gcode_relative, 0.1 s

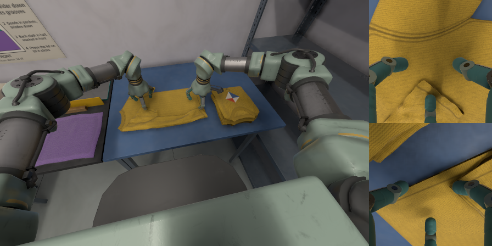R 590 -191 31, 17 1 -99, -50 86 -8, 69, tips 0 -43 147, 37 21 147, -37 21 146. L 644 94 31, 17 1 -98, 57 -81 9, 70, tips 0 43 147, 37 -22 146, -37 -22 147. Base. Head -12 54. Camera 98 -15 551, 57 -12 -82, -20 -98 0

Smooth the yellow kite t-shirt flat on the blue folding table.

T1 G91 G1 X3.3 Y-0.8 Z0.2 A0.0 B0.0 C0.0 S69.7
T2 G91 G1 X5.1 Y-1.1 Z-0.1 A0.0 B0.0 C0.0 S70.1
